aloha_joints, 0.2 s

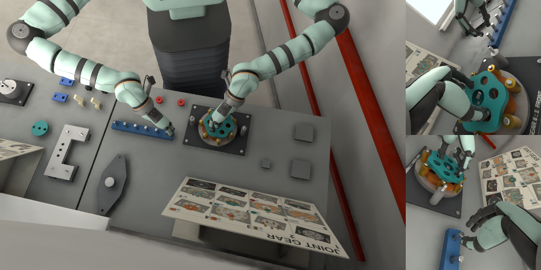R joints 77 65 -85 115 68 -47 55, 480 -132 70, 0 0 -100, 76 65 0, 18, tips 13 24 104, 20 55 105, 5 55 105. L joints 75 50 -80 107 70 -52 48, 482 49 56, 2 1 -100, -64 77 -1, 27, tips 13 -12 105, 14 -66 105, 5 -37 53. Torso joints 270. Base. Camera 851 -31 924, -36 2 -93, 13 99 -3
[1.311, 0.876, -1.400, 1.872, 1.226, -0.903, 0.836, 0.33, 0.013, -0.012, 0.105, 0.014, -0.066, 0.105, 0.005, -0.037, 0.053, 1.353, 1.126, -1.491, 1.999, 1.195, -0.813, 0.953, 0.23, 0.013, 0.024, 0.104, 0.020, 0.055, 0.105, 0.005, 0.055, 0.105, 0.270, 0.000, 0.000, 0.000]

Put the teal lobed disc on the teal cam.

[1.311, 0.876, -1.400, 1.870, 1.227, -0.900, 0.832, 0.15, 0.014, -0.030, 0.102, 0.015, -0.050, 0.102, 0.005, -0.037, 0.054, 1.353, 1.126, -1.491, 1.999, 1.195, -0.813, 0.953, 0.23, 0.013, 0.023, 0.105, 0.020, 0.055, 0.105, 0.005, 0.055, 0.106, 0.270, 0.000, 0.000, 0.000]
